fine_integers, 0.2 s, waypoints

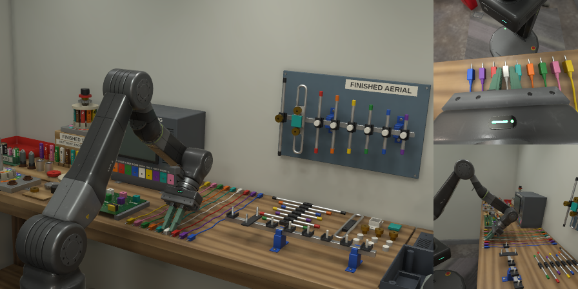R 378 263 16, -47 -48 -74, -71 70 0, 16. Base. Camera 99 -1245 644, 26 94 -24, 97 -25 4
37768,26277,1559,9413,-22523,3617,1575,0,0,0

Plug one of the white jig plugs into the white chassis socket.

37726,26167,1340,9408,-22515,3629,0,-2,-2,-1
